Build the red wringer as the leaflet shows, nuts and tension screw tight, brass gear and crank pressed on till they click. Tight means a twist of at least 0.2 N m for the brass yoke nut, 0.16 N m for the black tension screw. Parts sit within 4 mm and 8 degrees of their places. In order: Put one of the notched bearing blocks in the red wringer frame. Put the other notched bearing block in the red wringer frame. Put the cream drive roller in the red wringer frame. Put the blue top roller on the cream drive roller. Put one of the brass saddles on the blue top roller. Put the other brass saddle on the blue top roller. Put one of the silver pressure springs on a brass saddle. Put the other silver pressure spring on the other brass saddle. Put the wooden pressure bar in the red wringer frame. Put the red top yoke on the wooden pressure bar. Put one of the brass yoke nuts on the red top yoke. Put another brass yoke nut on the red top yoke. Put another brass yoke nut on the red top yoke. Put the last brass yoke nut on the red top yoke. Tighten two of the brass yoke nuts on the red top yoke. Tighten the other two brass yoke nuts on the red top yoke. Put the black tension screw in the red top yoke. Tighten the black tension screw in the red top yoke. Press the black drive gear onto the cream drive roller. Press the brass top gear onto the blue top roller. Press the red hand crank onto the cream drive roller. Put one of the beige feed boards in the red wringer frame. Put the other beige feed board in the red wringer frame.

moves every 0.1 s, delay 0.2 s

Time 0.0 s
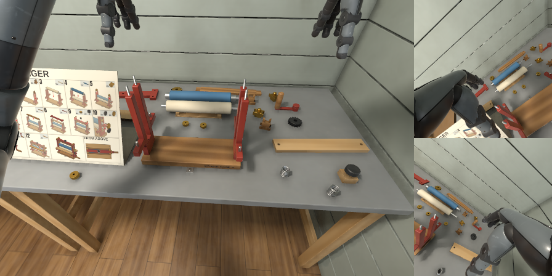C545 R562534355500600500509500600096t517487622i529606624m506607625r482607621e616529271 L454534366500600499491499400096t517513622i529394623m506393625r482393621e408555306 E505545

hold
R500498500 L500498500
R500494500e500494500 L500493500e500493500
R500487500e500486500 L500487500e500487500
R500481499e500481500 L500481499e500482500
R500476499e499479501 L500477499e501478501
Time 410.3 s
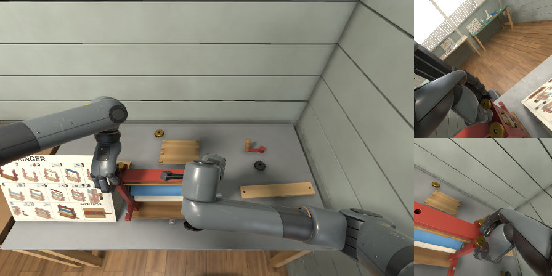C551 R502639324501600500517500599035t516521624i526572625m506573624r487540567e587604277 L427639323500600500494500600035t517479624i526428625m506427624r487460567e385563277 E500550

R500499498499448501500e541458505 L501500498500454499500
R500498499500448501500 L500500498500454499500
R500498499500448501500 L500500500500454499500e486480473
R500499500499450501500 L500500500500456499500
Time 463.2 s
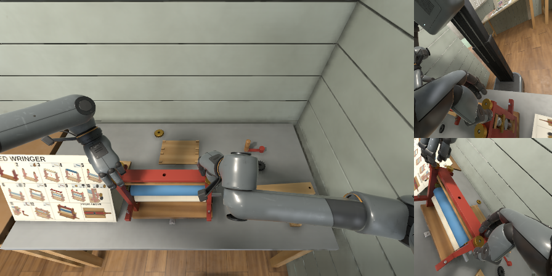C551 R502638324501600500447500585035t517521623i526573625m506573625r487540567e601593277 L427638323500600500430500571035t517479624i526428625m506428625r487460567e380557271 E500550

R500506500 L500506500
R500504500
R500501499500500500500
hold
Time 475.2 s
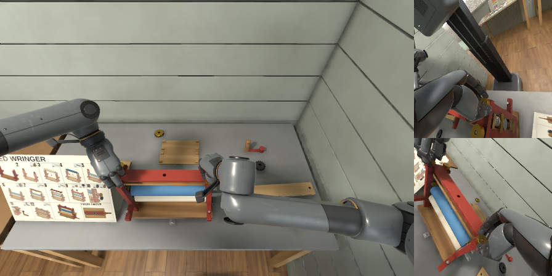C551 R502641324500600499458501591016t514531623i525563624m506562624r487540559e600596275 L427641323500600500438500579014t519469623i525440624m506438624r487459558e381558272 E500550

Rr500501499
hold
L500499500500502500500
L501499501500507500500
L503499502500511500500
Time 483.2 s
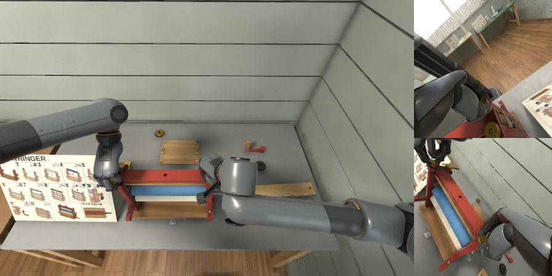C551 R503640323500600499459500591016t514531623i525561624m506565625r487541558e601597274 L428641324499600499499501600012t521467623i525441624m506437624r486457556e388562280 E500550

Rr500501499
R505500501500501500500
R505500501500506500500
R506500502500511500500
R508500502500514500500t503530486m500481491r500501500
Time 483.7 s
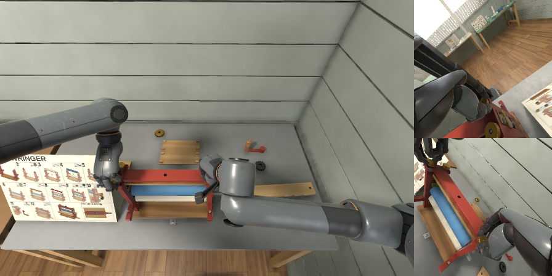C551 R503640323500600499459500591015t516532623i525561624m506565625r487542557e601597274 L428641324499600499499501600012t521467623i525441624m506436624r486457556e388562280 E500550

R509500502500515500500 L512498499t504470486i499511495m500518492
R510500502500515500500
R510500502501514500500 L515498498500502499500i500502499
R510500502501509499500
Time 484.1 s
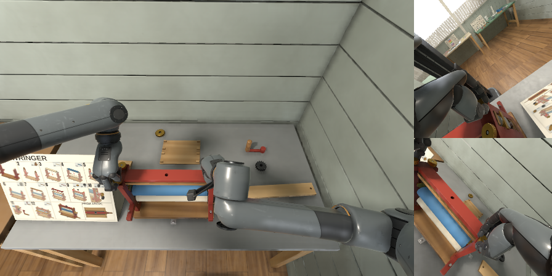C551 R503640323500600499479501598012t518533622i525558624m506565625r486543557e597602273 L428641324499600499500501600005t517465622i524454619m506435625r486457556e389562280 E500550

R511500502500504499500
Re503497502
Ri499489495
hold
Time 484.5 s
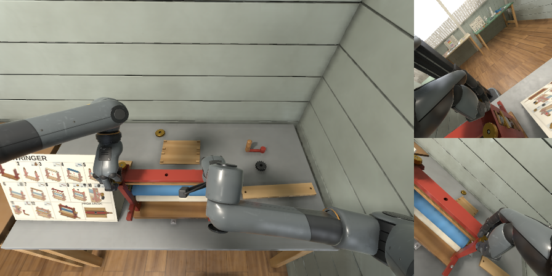C551 R503640323500600500488500599012t516533622i524558624m506566625r486543557e595604273 L428641324500600499502501600002t520463621i524454619m506435625r486457556e390562281 E500550

R511500502500503500500
R511500502500508500500
R511500502500514499500
R510500502500517499500
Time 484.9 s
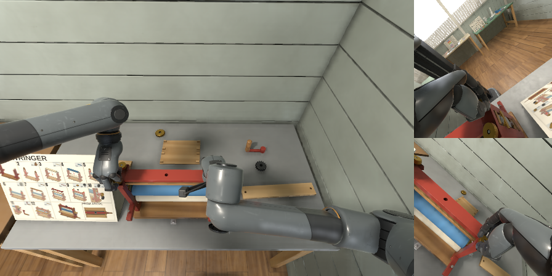C551 R503640323500600499490501600012t516533622i524558623m506566625r486543557e594604273 L428641324500600499502501600002t521462621i524454619m506435625r486457556e390562281 E500550

R510501502500518500500
R511501501501518500500
R511500501500517499500i499490496m500479490
R511500501500511499500
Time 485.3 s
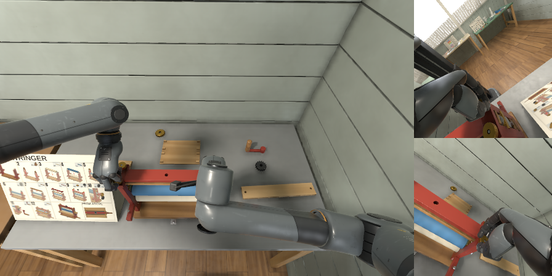C551 R503640324499600499513501599013t514533622i524557623m506567625r486543557e587608273 L428641324500600499502501600002t521462621i524454619m506435625r486457556e390562280 E500550

Rt505531486i499487495m500479492
hold
hold
Rt500514495i500497499m500489496 Lt500487495m500510496
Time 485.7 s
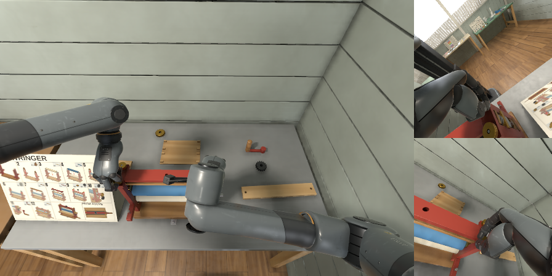C551 R503641324500600500525500597005t521538621i524554622m506566624r486543557e584610272 L428641324500600499502501600002t521462621i524454619m506434625r486457556e390562280 E500550

Rt500499500i500502500m500499499 Lt500499500i500499500m500501500
Rt500499500i500503501m500501500 Lt500501500m500499500
Rt500499499i500504500m500501499 L513498498t500501500i500498501m500499500
Rt500498499i500504500m500501499 Lt499501500i500497501m500498500
Rt500498500i500505501m500502500 Lt499502500i500496501m500498500
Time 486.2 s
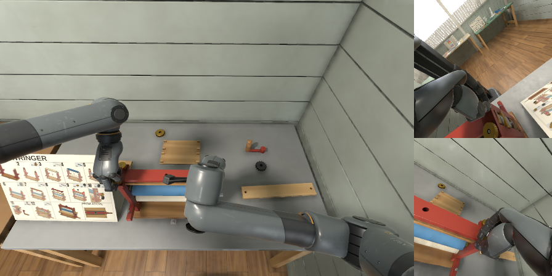C551 R503640324500600500525500597008t521536622i524553622m506568625r486543557e583610272 L428641324500600499502501600005t521464622i524454619m506432625r486457556e390562280 E500550

Rt498488501i501516502m500508499r500498504 Lt498512501i502482504m500492499r500501504
Rt497486502i502523503m500510499r500497506 Lt496518501i502476505m500491499r500501505
Rt497488502i502525503m500507500r500497507 Lt497515502i503470506m500494500r500501505
Rt497492501i501511501m500501500r500499506 Lt498507501i503464505m500499500r500501505
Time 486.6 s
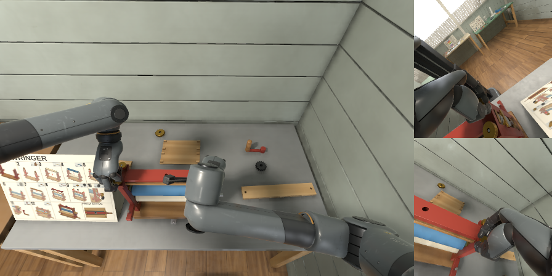C551 R504641324501600500526500597021t520530622i525562623m506573624r487542558e583610272 L428641324500600500502500600015t520470622i524450619m506427625r487458558e389562280 E500550

R502499497t498497501i500502501m500496501r500500504 L512499491i503463504m500503500r500501505
Rt499499500i500502501m500496500 Lt498504501i504460504r500501504
Lr500501503
R501500500i500499500r500500501 Lt499501500i499506501
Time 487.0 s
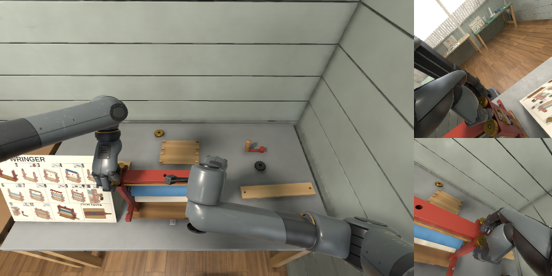C551 R503641324501600500526500597039t517520624i526575625m506575625r487540566e582610272 L429641324500600499502501600044t518480624i527414624m506425625r487459565e388562281 E500550

L498501501500499500500t500499500i498518501
Ri500498500 Li498519501
hold
hold
